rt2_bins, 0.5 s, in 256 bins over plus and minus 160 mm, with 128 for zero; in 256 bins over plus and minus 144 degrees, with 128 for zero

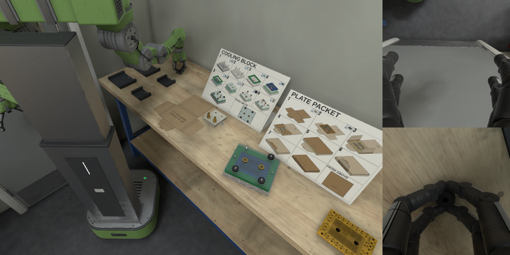R 615 -385 14, 0 0 -100, -25 97 0, 0, tips 19 -6 146, 18 6 146, -18 5 145, -18 -8 145. L 134 489 -9, 0 0 -100, -70 71 0, 126, tips 18 74 147, 18 -74 147, -18 -74 147, -18 74 147. Base. Camera -739 -474 832, 70 0 -71, 1 -100 0

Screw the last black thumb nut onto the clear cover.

0 128 128 147 128 128 128 254 128 128 128 128 127 128 128 127 128 128 129 127 128 128 128 128 128 128 0 128 128 128 128 128 128 128 128 128 128 128 128 128 128 128
